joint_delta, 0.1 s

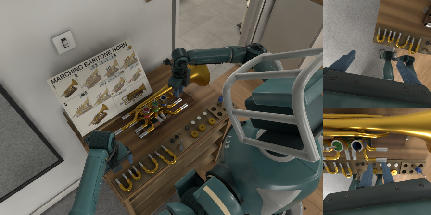R joints 86 28 -83 88 -94 95 -134, 500 -107 198, 0 0 -100, 24 -97 0, 24. L joints 131 77 -123 125 -79 90 -135, 349 329 247, 1 -1 -100, 0 -100 1, 110. Torso joints 353. Base. Camera -20 396 1037, 48 -37 -80, -64 -77 -3

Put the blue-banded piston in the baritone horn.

R479596500582497491516500 L500500500500500500501500 B500500500
